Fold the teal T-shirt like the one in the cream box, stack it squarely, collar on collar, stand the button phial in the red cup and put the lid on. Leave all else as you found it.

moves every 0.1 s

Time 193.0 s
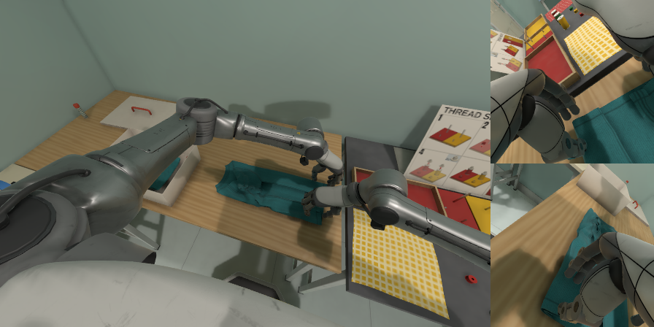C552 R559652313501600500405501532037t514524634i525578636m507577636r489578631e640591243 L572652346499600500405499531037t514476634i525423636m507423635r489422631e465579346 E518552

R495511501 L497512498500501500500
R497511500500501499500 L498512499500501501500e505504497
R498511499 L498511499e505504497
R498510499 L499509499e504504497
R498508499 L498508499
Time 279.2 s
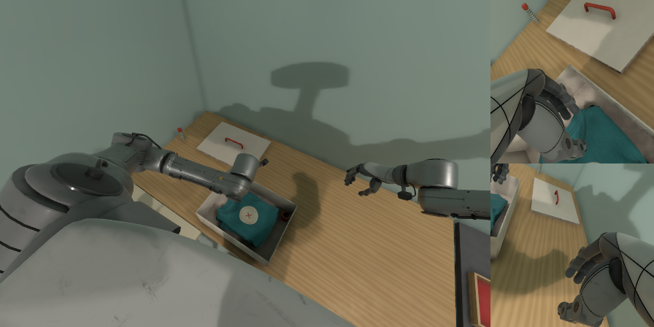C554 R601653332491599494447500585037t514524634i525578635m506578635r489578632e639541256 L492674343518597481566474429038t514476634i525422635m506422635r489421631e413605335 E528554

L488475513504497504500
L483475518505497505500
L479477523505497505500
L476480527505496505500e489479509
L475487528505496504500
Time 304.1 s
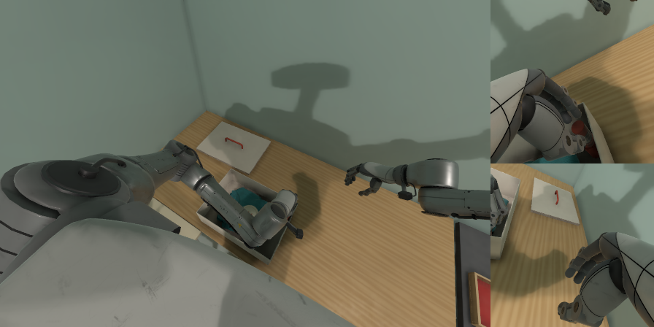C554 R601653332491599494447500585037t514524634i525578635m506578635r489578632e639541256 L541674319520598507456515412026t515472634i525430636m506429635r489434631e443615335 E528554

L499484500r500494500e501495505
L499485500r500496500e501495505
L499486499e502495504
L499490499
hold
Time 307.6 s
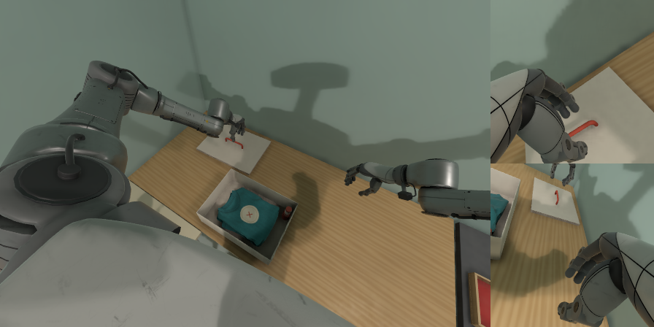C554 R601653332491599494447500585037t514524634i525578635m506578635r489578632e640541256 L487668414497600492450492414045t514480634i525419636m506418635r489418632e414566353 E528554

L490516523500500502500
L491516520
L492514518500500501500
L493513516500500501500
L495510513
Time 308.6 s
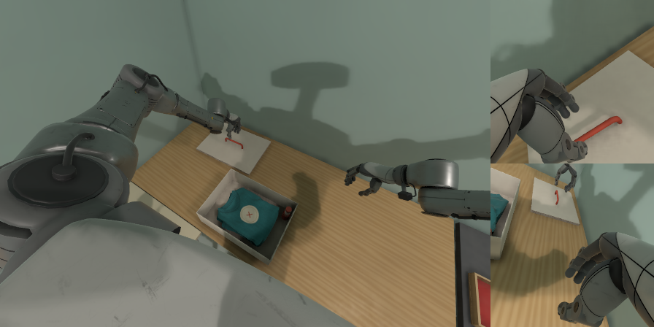C554 R601653332491599494447500585037t514524634i525578635m506578635r489578632e639541256 L482679427495599491450489414045t514480634i525419636m506418635r489418632e427570356 E528554

hold
hold
L500499497
L501499496
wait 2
L500499498
hold
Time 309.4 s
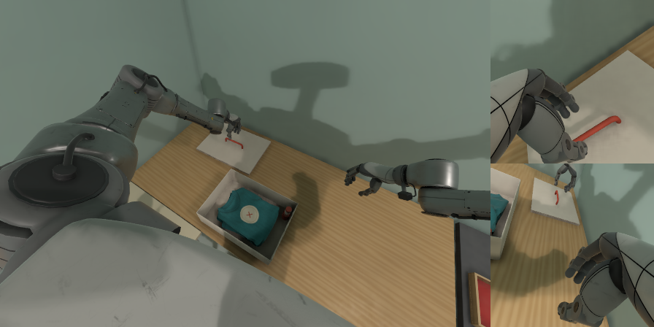C554 R601653332491599494447500585037t514524634i525578635m506578635r489578632e639541256 L482679427495599491450489414045t514480634i525419636m506418635r489418632e427571356 E528554

L500500498t501495500i499505500m500503500r500504500
L500502498i499504499m500501499r500505500
L500504498t502481496i499511498m500505499
L500506498t500499500i500501500m500502500
L500507498501500500500t500495499i500503500
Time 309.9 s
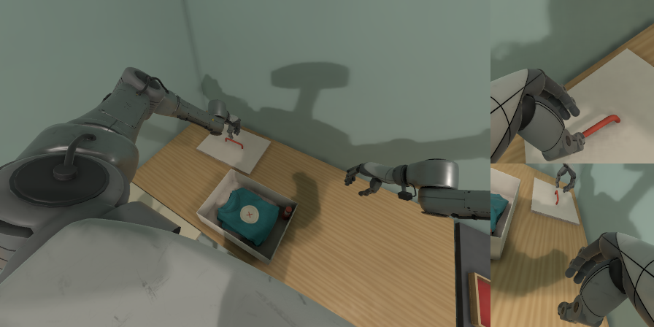C554 R601653332491599494447500585037t514524634i525578635m506578635r489578632e639541256 L482681427495599491450489414026t516467632i524427635m506422635r489423632e428572356 E528554

L500509497t499508502i501496501m500501501
L500510497
L500510498i500498500
L500510498501500499500
L500510498
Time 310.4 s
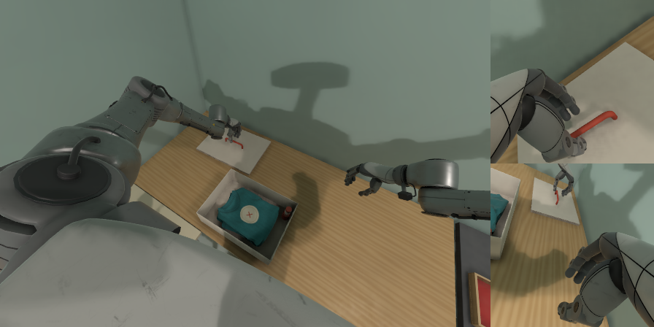C554 R601653332491599494447500585037t514524634i525578635m506578635r489578632e639541256 L482687426495600491450490414035t514475634i525424635m506423635r489423632e429578354 E528554

L500509497
L499508498
L500507498
L500505498
L500502498
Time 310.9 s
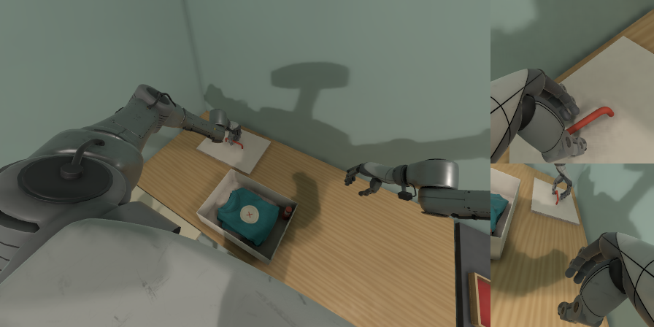C554 R601653332491599494447500585037t514524634i525578635m506578635r489578632e639541256 L482692426496600492450491414035t514475634i525424635m506423635r489423632e431582353 E528554

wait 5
L500498498
hold
hold
hold
Lt501495500i500503500m500504500r500504500
Lt501494500i500504500m500505500r500505500
Lt501494500i500504500m500505500r500505500
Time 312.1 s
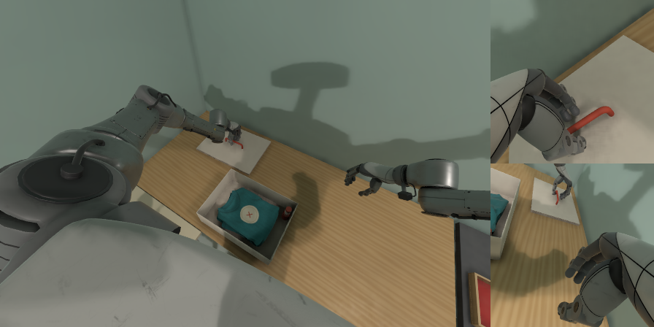C554 R601653332491599494447500585037t514524634i525578635m506578635r489578632e639541256 L482692426496600492450491414029t515471634i525426635m506427636r489426632e431582353 E528554

Lt501495500i500504500m500505500r500506500
Lt501496500i500504500m500505500r500505500
Lt501496500i500504500m500505500r500506500
Lt501496500i500504500m500505500r500506500
Lt501496500i500504500m500505500r500506500
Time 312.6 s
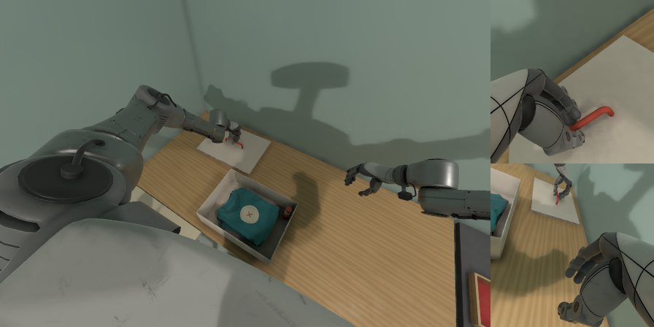C554 R601653332491599494447500585037t514524634i525578635m506578635r489578632e639541256 L482692426496600492450491414015t516465634i525432635m506434636r489435632e431582353 E528554

Lt501496500i500504500m500505500r500506500
Lt500501500i500505500m500506500r500506500
Lt500501500i500505500m500506500r500506500
Li500505500m500501500r500501499
Li500505500
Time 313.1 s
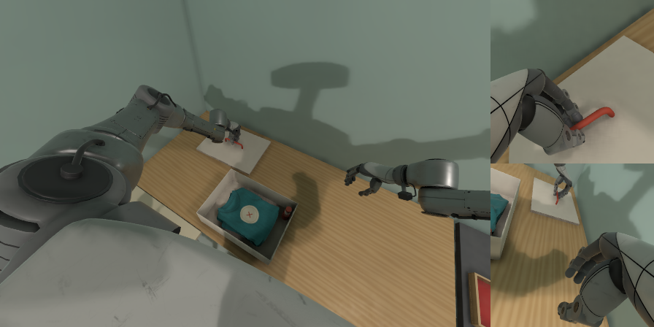C554 R601653332491599494447500585037t514524634i525578635m506578635r489578632e639541256 L482692426495600492449491414009t516465635i525439635m506441636r489442632e431582353 E528554

Li500505500
Lt501496499i500501499m500502499
Lt502485496i499506497m500505498r500501500
Lt503474490i498512494m500508496r500503499
Lt504468486i497517492m500510495r500504498
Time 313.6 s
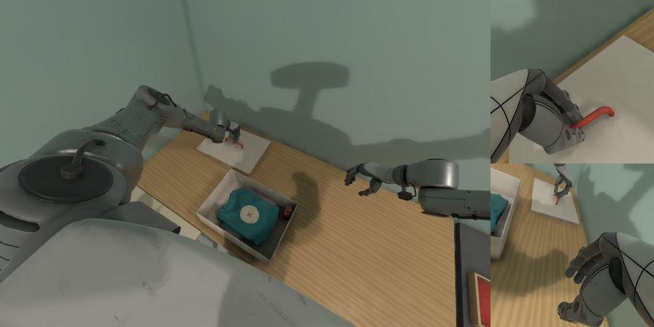C554 R601653332491599494447500585037t514524634i525578635m506578635r489578632e639541256 L482692426495600492450491414005t516462634i525441635m506441635r489441631e431582353 E528554

Lt503470487r500504498
Lt503471487
Lt503470487
Lt503470487
Lt503470487
L500497497t503470487
Lt503470487
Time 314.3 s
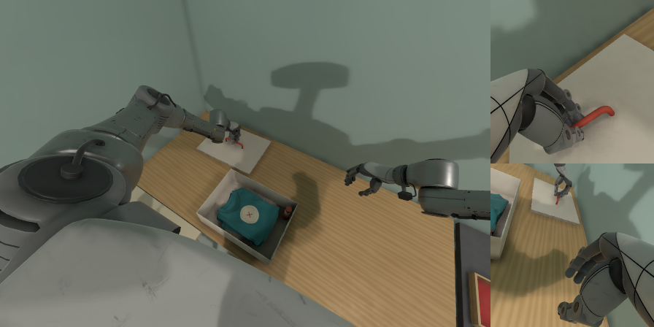C554 R601653332491599494447500585037t514524634i525578635m506578635r489578632e639541256 L482692426495600492450491414003t517462634i527442635m507442635r489441631e431582353 E528554

L500496498t504470487
L500494498t504470487
L500492497t504470487
L500492497t504470487
L500491497t504470487
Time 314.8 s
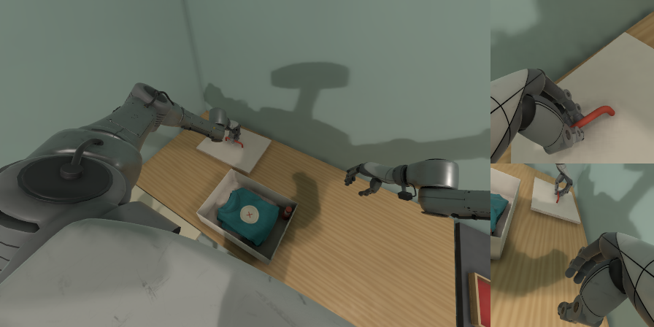C554 R601653332491599494447500585037t514524634i525578635m506578635r489578632e639541256 L482690426495600492450491414003t517462634i527443635m507442635r489441631e429581354 E528554

L500489498t504470487
L500489498t504470487
L499489498t504470487i494517492
L500490497t504470487
L500490498t504470487
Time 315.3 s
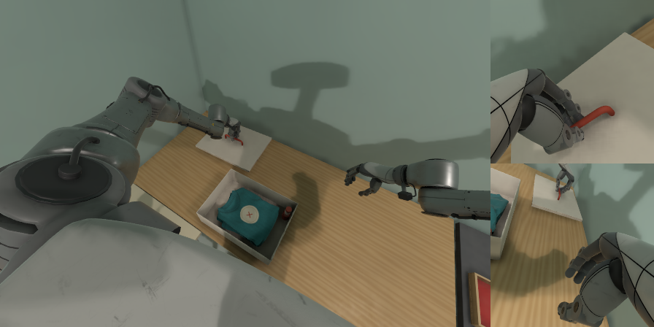C554 R601653332491599494447500585037t514524634i525578635m506578635r489578632e639541256 L482685426495600492450491414003t517462634i527443635m507442635r489441631e427577354 E528554

L500493498t504470487
L500496498t504470487
Lt504470487
Lt504470487
Lt504470487
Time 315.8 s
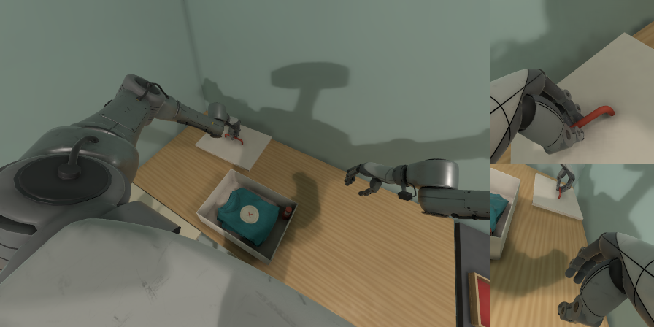C554 R601653332491599494447500585037t514524634i525578635m506578635r489578632e639541256 L482683426496600492450491414003t517462634i527443635m507442635r489441631e427576355 E528554

L500495497t504470487
L500491497t504470487
L500487498t504470487
L500485497t504470487
L500483496t504470487e500486504
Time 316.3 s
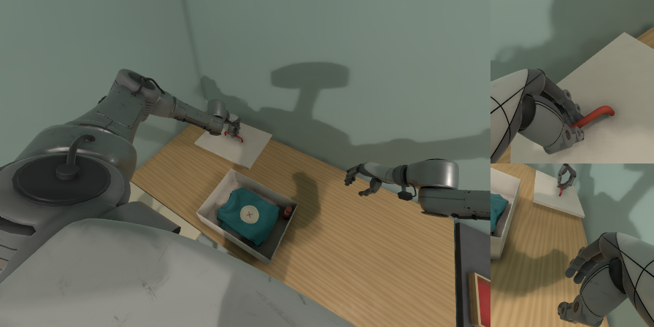C554 R601653332491599494447500585037t514524634i525578635m506578635r489578632e639541256 L482679426495600492450491414003t517462634i527443635m507442635r489441631e424573355 E528554

L502482496t505470487
L502480496t505470487
L502480494t505470487r500504498
L502478492t505470487
L502477490t505470487
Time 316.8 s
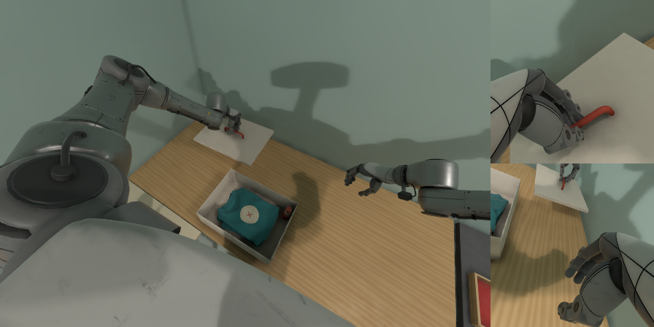C554 R601653332491599494447500585037t514524634i525578635m506578635r489578632e639541256 L483668424496600492450491414003t517462634i527443635m507442635r489441630e420565355 E528554

L503477486t505470487
L504476481t505470487
L504479477
L505485475
L505491473
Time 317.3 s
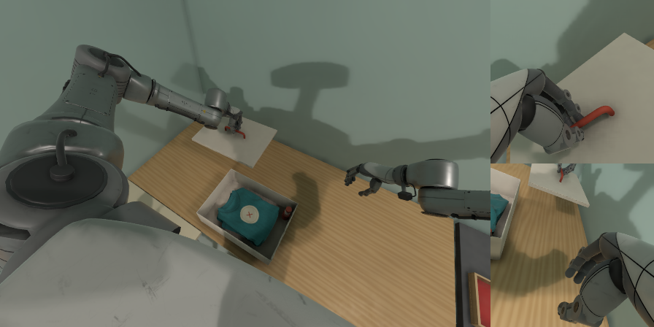C554 R601653332491599494447500585037t514524634i525578635m506578635r489578632e640541256 L486658413495600493450491414003t517462634i527443635m507442635r489441630e412558354 E528554

L505495472e496497499
L505497470
L506498467499501500500
L506498464
L506498463
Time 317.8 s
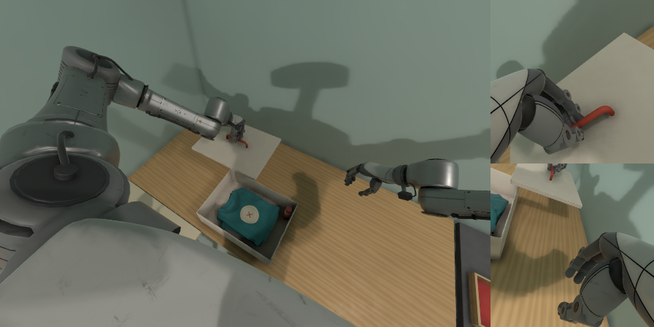C554 R601653332491599494447500585037t514524634i525578635m506578635r489578632e639541256 L488658399495600492449491414003t517462634i527443635m507442635r489441630e407558351 E528554

L506497462t505470487i494518492
L507498461
L507498461t505470487i493518491
L507499461e500506499
L506499462e502506500
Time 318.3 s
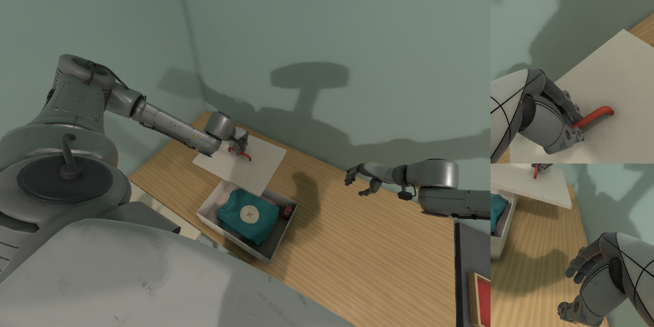C554 R601653332491599494447500585037t514524634i525578635m506578635r489578632e639541256 L492657377495600492449491414003t516462634i525443635m507443635r489442630e403561349 E528554

L506499462e503508500
L506499463500501500500t506469486i497517492r501502500e503508500
L506499464e503509500
L506500464
L506500466i491517491r500505498
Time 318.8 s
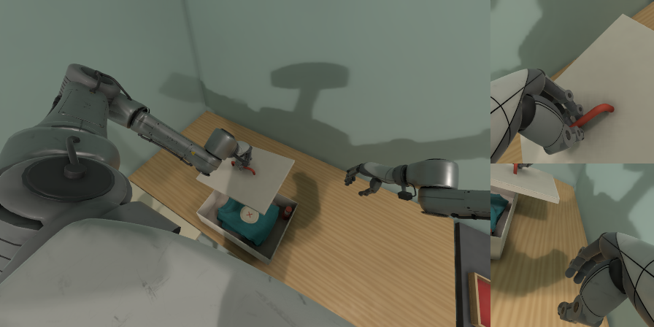C554 R601653332491599494447500585037t514524634i525578635m506578635r489578632e639541256 L495657360496600493448491415001t517461634i530446634m507442635r490440631e404566348 E528554

L506500467
L506500468t502477490m499506498r500507497
L505500469t502477489i495514493r500503499
L505500470499501500500t502477489
L505500472t502477489i496515493e510511502
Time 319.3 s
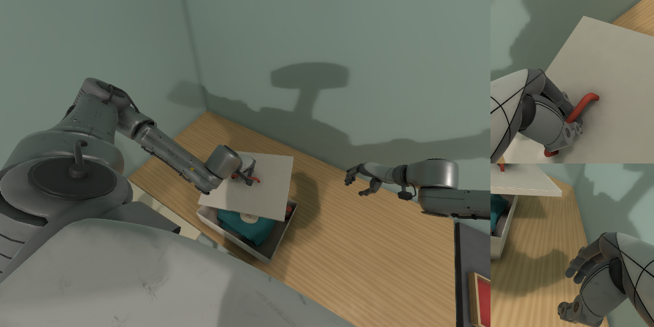C554 R601653332491599494447500585037t514524634i525578635m506578635r489578632e639541256 L498657342496600492448491415000t518454632i522445634m506449633r490446629e406574347 E528554

L505500473t502476489i499514494r499500500e511512502
L504500475t502476489e510513500
L503500477t502476489i496515493m500504498r500502499e510513499
L503501479t502477489m500505498e510513499
L503502480t502477489i494516493e509513499
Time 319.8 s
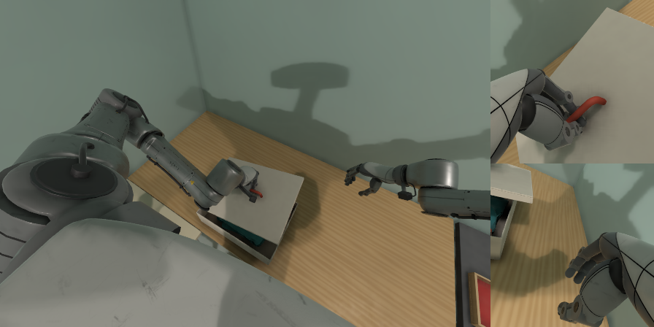C554 R601653332491599494447500585037t514524634i525578635m506578635r489578632e639541256 L501658330495600492448491415000t518453632i528449633m506449633r489443631e411581347 E528554

L502503482t502476489r500506498e508512499
L502503484t502476489r500505498
L502503487t502475488i497517492m500505497r499500500
L502503489t503475488r499500500
L501502492t503475488
